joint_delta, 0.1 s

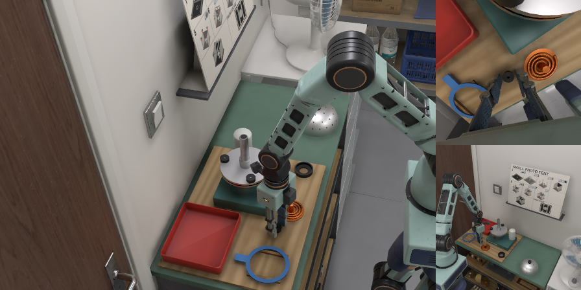R joints -16 36 -15 124 25 22 6, 420 18 887, 0 0 -100, -43 -90 0, 36. Torso joints 436. Base. Camera 257 1007 2188, 21 -68 -70, -97 -22 -8

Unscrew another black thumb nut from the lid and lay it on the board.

R485486483503502514524500
